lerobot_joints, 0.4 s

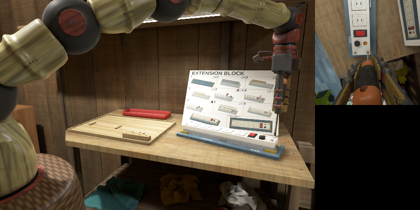R joints 28 54 6 40 0 79 60, 755 -384 958, 0 -1 -100, 100 4 0, 27. Torso joints 140. Base. Camera -48 -530 1130, 74 64 -21, 65 -76 -2
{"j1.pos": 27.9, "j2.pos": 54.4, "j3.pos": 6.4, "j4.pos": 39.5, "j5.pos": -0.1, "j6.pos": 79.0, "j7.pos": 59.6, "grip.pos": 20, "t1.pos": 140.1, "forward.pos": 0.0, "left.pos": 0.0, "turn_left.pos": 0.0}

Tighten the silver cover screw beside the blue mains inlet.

{"j1.pos": 27.9, "j2.pos": 53.2, "j3.pos": 7.2, "j4.pos": 40.9, "j5.pos": 0.0, "j6.pos": 78.0, "j7.pos": 113.6, "grip.pos": 0, "t1.pos": 140.0, "forward.pos": 0.0, "left.pos": 0.0, "turn_left.pos": 0.0}
